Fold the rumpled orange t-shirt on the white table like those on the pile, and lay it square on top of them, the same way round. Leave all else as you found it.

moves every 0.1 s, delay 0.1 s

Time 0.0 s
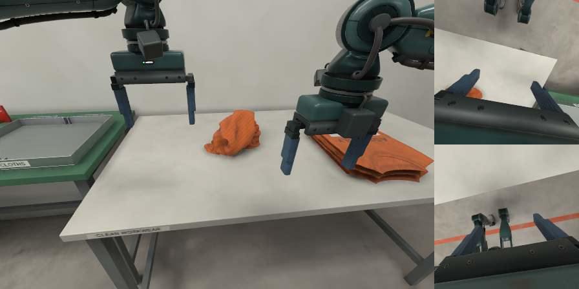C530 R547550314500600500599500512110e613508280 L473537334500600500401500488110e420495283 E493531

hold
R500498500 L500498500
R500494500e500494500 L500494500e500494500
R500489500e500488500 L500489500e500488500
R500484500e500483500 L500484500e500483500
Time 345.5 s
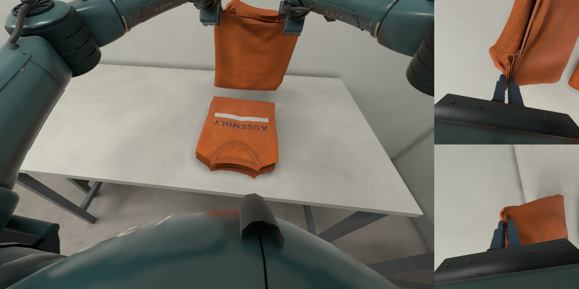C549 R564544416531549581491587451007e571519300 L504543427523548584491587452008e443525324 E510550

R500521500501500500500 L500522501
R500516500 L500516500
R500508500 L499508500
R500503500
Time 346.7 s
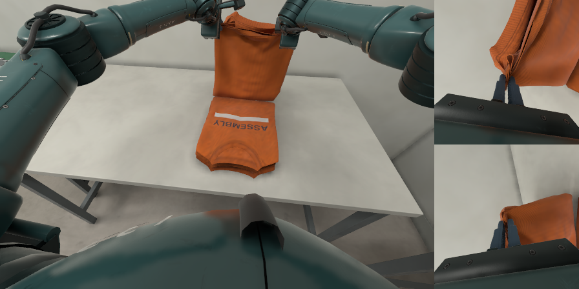C549 R564552417531548582491587452007e572523301 L504552428523548584491587452008e443529324 E510550

hold
hold
hold
hold
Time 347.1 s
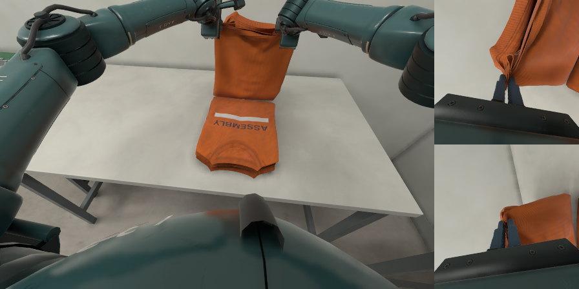C549 R564552417531548582491587452007e572523301 L504551428523548584491587452008e443529324 E510550

hold
hold
hold
hold
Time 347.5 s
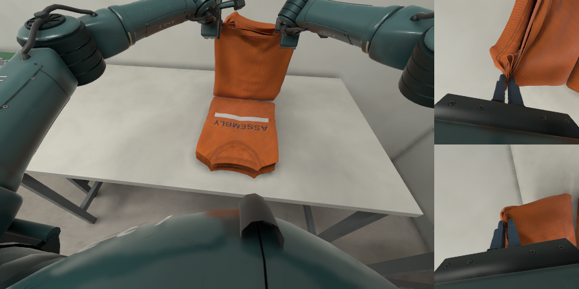C549 R564552417531548582491587452007e572523301 L504551428523548584491587452008e443529324 E510550

hold
R500505499 L500505499
R500511498 L500511499
R500515498 L500516499
R499514497 L500516498
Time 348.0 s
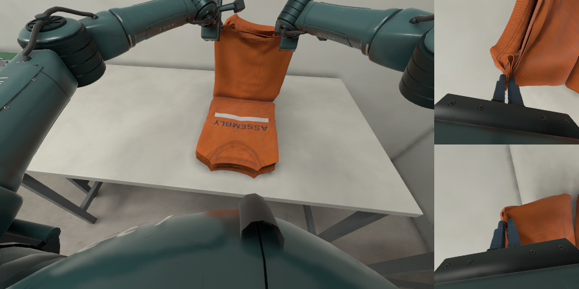C549 R564553416531548582491587452007e573524301 L504553428523548584491587452008e443530324 E510550

R498509493 L499511493
R497503487 L497504488
R497499480499500500500e516483494 L496500480499500500500
R495499475498500500500e517482493 L495500475498500500500
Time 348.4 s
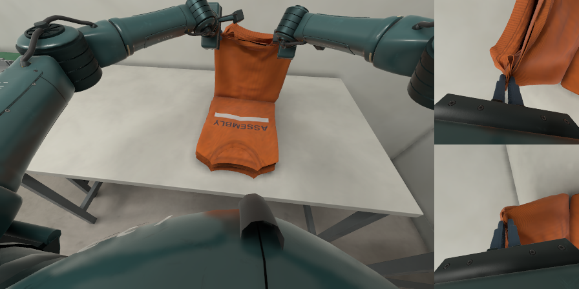C549 R563559413531548582491587452007e576524300 L504559425523548584491587452008e439532324 E510550

R495500474 L495500474498500500500
R495501475498500501500 L495501475498500501500
R496501476 L496502476498500501500
R496501478498500500500 L496503477498500500500e483496495
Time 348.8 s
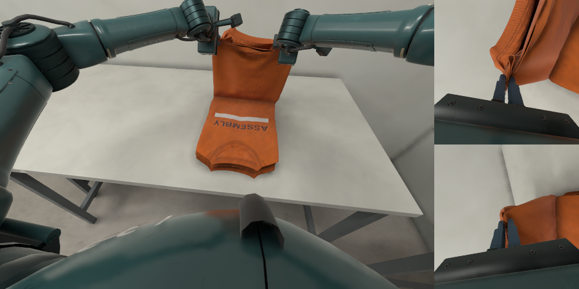C549 R561559403531551580490586450007e584517296 L502559414523551583491586450008e430531323 E510550

R496503478498500500500 L496505477498500500500
R496504479 L496506478498500501500
R496504480498501501500 L496506479498500501500
R496506480 L496508479498500500500
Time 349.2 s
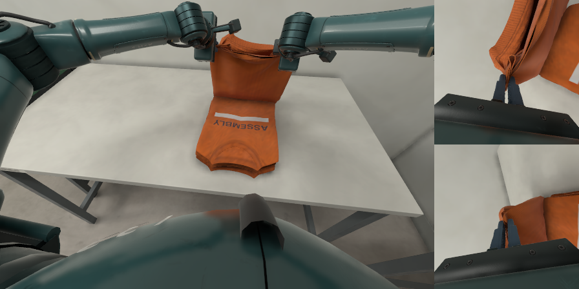C549 R560560393531553579490585448007e589514293 L500561404523553582490585448008e423530321 E510550

R496508480498500500500 L496510479497500500500
R496510480497500500500 L497511480497500500500
R497510481497500501500e504496497 L497512481497500501500
R497511482498500501500 L497514481
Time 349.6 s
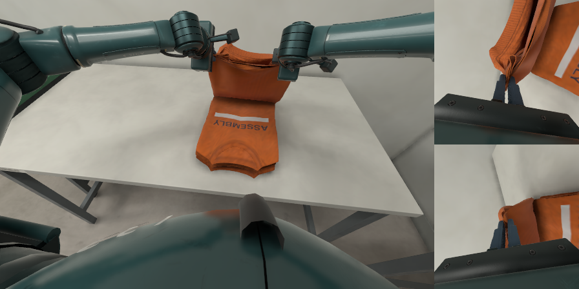C549 R558564385531556577489583445007e592513292 L498565396522556580490583445008e419531320 E510550

R497512483498500500500 L496514481498500501500
R496513483498500500500 L497514482498500500500
R496514483498500500500 L497515484498500500500
R497515484498500501500 L497516484498500500500
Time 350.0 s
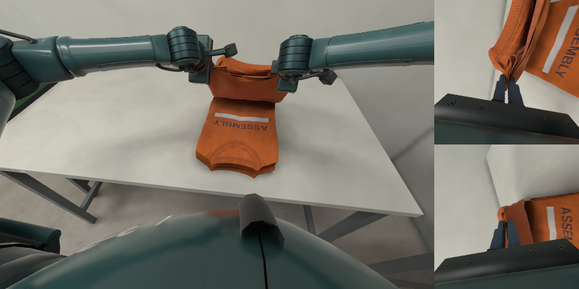C549 R556569378531558575489581442007e594513291 L497570388522559578489581442008e415534318 E510550

R498514487498500501500 L498515486
R498512489 L498513488499500501500
R498510491 L498510491
R499507494499500500500 L499507494499500500500
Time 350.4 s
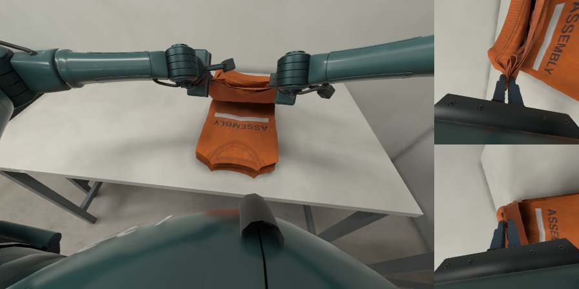C549 R555574372530560574488579440007e595514290 L496576382522560577489580441008e413536317 E510550

R500504497 L500504497
hold
hold
hold
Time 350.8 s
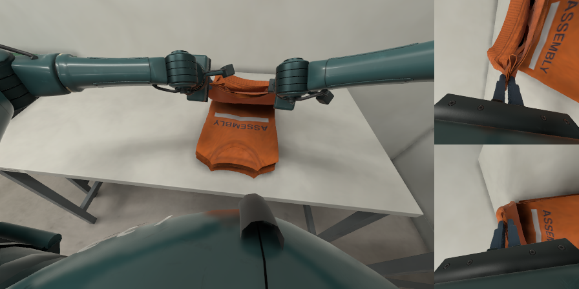C549 R555577370530561573488579439007e596515290 L496579380522561576489579440008e412537317 E510550

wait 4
R500499500 L500499500
Re499500499 Le500498500
Re499502498 Le499500500
Re500504498 Le499504499
R500498500e501506497 Le499507499
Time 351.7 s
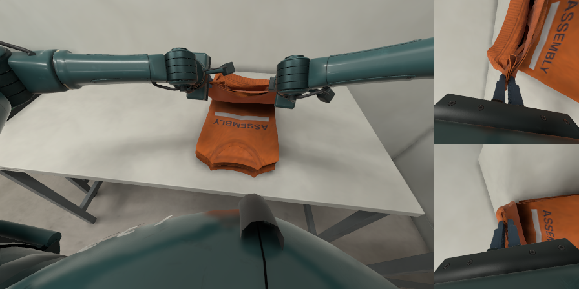C549 R555575370530561573488579439007e595514290 L496577380522561576489579440008e412535317 E510550

Re501508496 Le499508499
Re501509496 Le499510499
Re501509496 Le499509499
Re501510496 Le499509499
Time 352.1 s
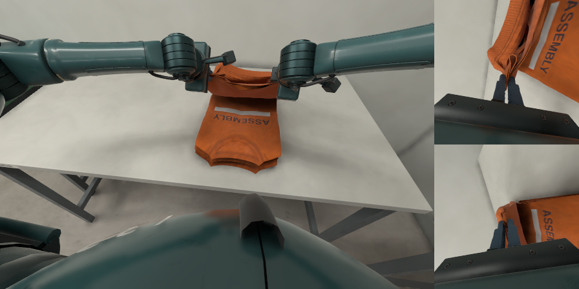C549 R555569370530561573488579439007e596511289 L496572380522561576489579440008e412533317 E510550

R501499501e500510495 Le499510499
Re500511495 L499499500e500511499
Re500512495 Le500512499
Re500512495 Le500511499
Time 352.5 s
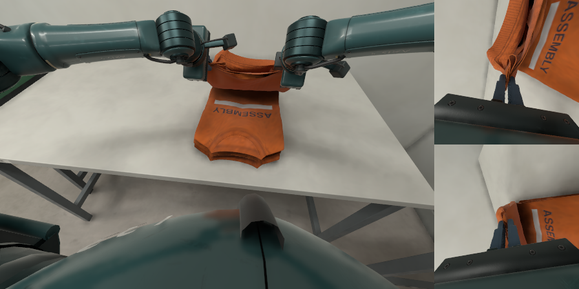C549 R555561370530561573488579439007e596508287 L496563380522561576489579440008e412529316 E510550

Re500513495 L500500499e501512499
R500500500e500512496 Le501511499
Re499509497 Le501508499
Re499507498 Le501506500
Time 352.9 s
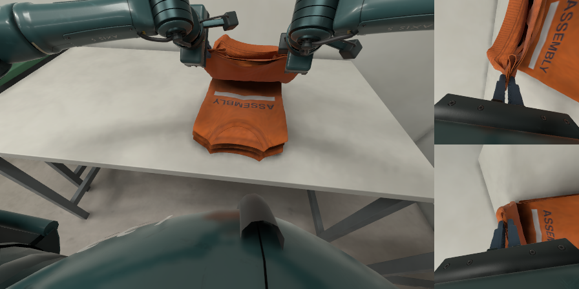C549 R555552370530561573488578439007e596503284 L495554380522561576489579440008e412525316 E510550

R500501500 L500501500
Re500504499 Le500504500
hold
hold
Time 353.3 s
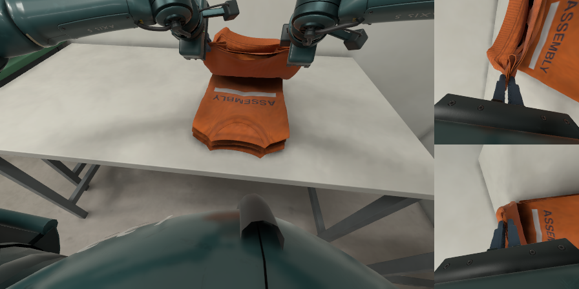C549 R555548370530561573488579439007e596501284 L496549380522561576489579440008e412523316 E510550

hold
hold
hold
R500503498 L500504497500501501500
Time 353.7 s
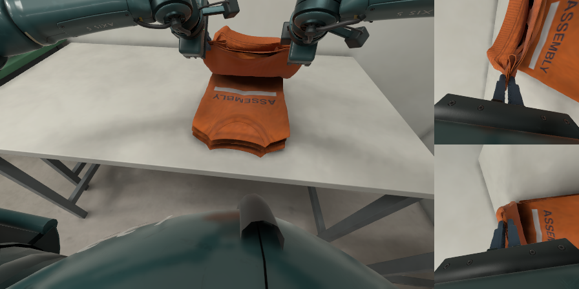C549 R555547370530561573488579439007e596501284 L496549380522561576489579440008e412522316 E510550

R499506495 L499507494
R499510492 L498511492499500501500
R499513490 L498513491498500500500
R499516489499500500500 L498516489
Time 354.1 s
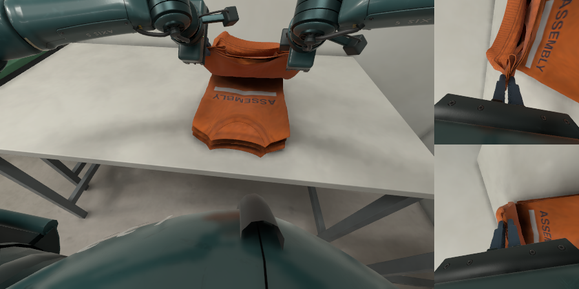C549 R555549368530561573488579439007e597502284 L495552378521562576488579439008e412523316 E510550

R498517489498500500500 L497517488498500501500
R498517489498500500500 L497517488
R498517488 L498517488
R498516489499500500500 L498518488499500500500
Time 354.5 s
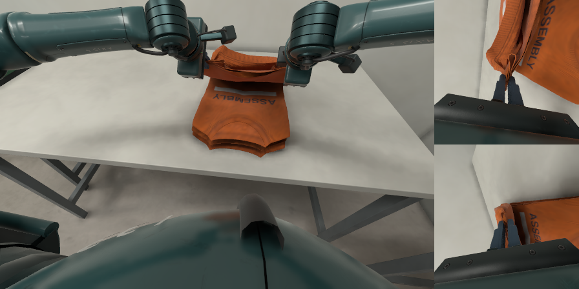C549 R554556364530562572489577438007e598504284 L494558373521563574488577438008e410526315 E510550

R498517489499500500500 L498518489
R498518489 L498518489498500500500
R498518489499501501500 L498518489
R498517490 L498518489
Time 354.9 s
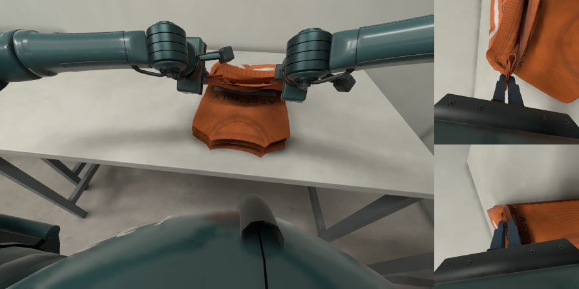C549 R553565359530563572488577437007e599506285 L493567368521565573488576436008e408529315 E510550

R498517490498500500500 L498519489
R498517489e499503502 L498519489499500500500
R498517489e499503502 L498518489e497504500
R498516490499500500500 L498516491499500501500
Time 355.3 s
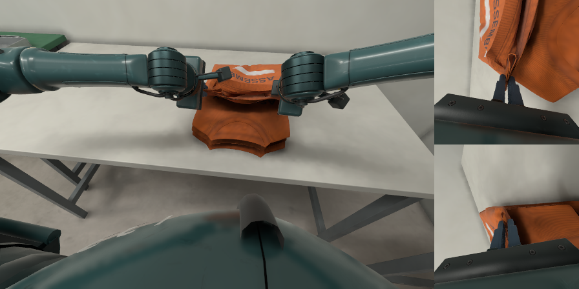C549 R552572355530565570488576436007e599508286 L492575363521565573488576436008e407533314 E510550

R498514492 L498513492498501501500
R499511494499500501500 L499511493
R499507496499500501500 L499508495499500500500
L500504497
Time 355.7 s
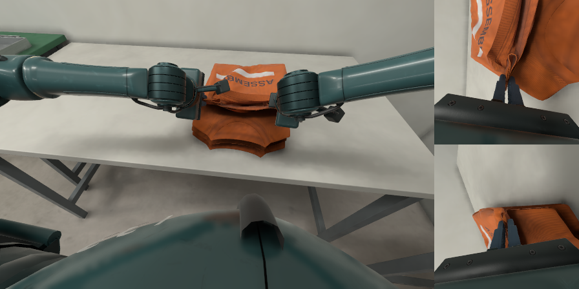C549 R552577352530565570487575435007e598511287 L492580360521567571487574435008e406535314 E510550

R500501499 L500501499
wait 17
R500501499 L500500499
R499502496 L499502496
R498503492 L498503493500500499500
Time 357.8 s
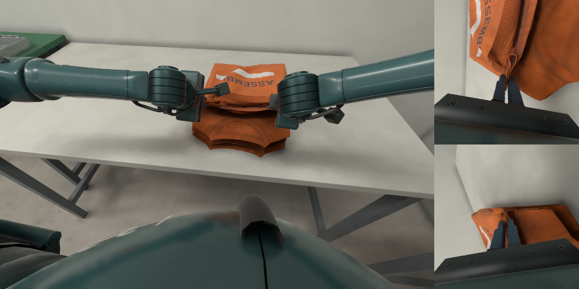C549 R552578351529566569487575435007e599511287 L492581360521567571487574434008e406535314 E510550

R498504490499500500500 L498504492
R498504490 L498504492
R498504490 L498504492
R498504491 L498503493
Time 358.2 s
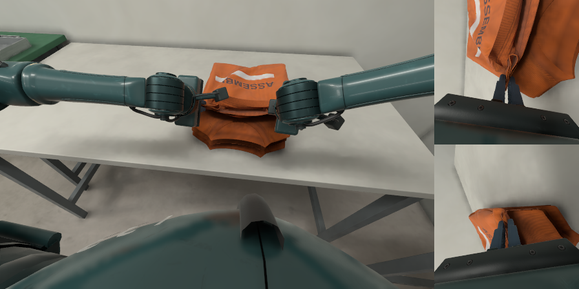C549 R551579348529566569488574434007e599512287 L491582357522566572487575435008e405536313 E510550

R499502494 L499502495
hold
hold
R500500500
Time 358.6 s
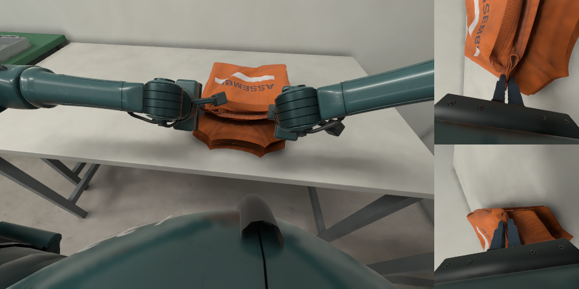C549 R550580345529566569488574434007e599512287 L490583355521566572487575435008e404537313 E510550

hold
R500500500500500500512 L500499500499499500512
R500499502 L500498501
R501497503 L501496503500499501500
R500497503 L501497503500500501500
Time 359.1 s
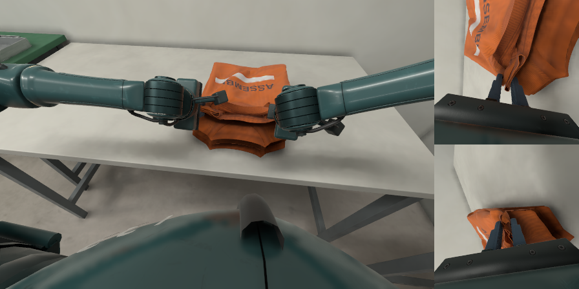C549 R550580345530566569488574434019e599512287 L491583355521567571488574434020e405537313 E510550

R500499500 L500498501
R499500496 L498500496499500500500
R499500491499500501500 L498500490
R498499486497500501500 L497500485498500501500
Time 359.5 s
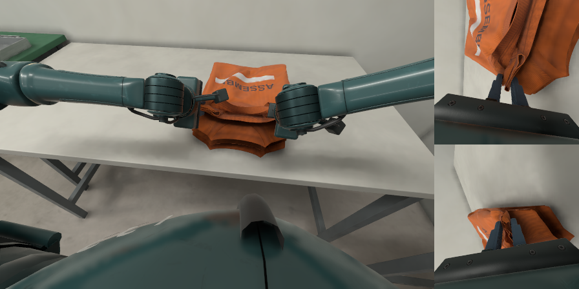C549 R550580345529566569488574434019e599512287 L490582354520568571488574433020e405536313 E510550

R497499482496500501500 L497500482496500501500
R496499481496499501500e500493497 L497499481495500501500
R497498482495500501500 L497498482495500501500
R498496486494500500500 L497496486495500501500
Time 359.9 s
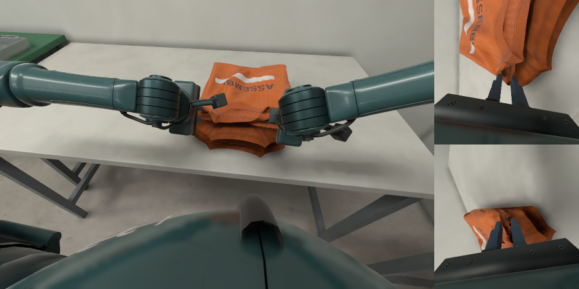C549 R549579338528570565487570430019e600510286 L489582347519572567487570429020e404536312 E510550

R498493489494500501500 L498494489494500501500
R498489491493500501500 L499490491493500501500
R499486492493500501500 L499486492493500501500
R499484494494500501500 L499484494493500501500
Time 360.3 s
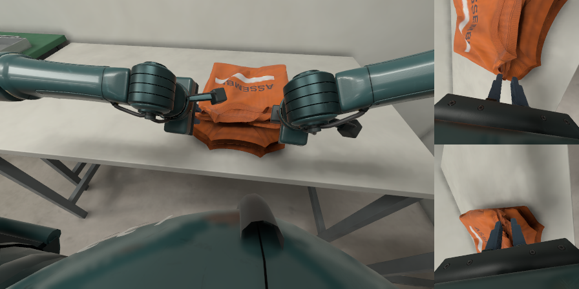C549 R548576333527577558486563424019e601507284 L488578342518578560486563423020e403533312 E510550

R500483496494500501500 L499483495494500501500
R500486498495500501500 L499486497495500501500
R500491499 L500491498497500501500e502491500
R500495500499500500500 L500495500
